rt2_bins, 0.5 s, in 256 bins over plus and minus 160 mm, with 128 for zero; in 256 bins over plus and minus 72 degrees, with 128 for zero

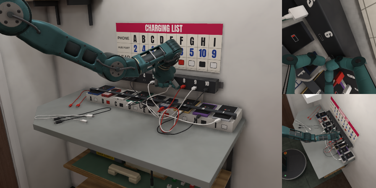R 734 38 132, 66 25 -71, 64 -68 36, 8, tips 0 -17 137, 2 1 133, -15 9 136. Base. Camera -91 -786 491, 58 75 -33, 78 -62 -3

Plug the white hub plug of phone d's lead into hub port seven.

0 130 129 131 133 113 127 255 128 129 127 124 126 123 130 126 127 128 128 128
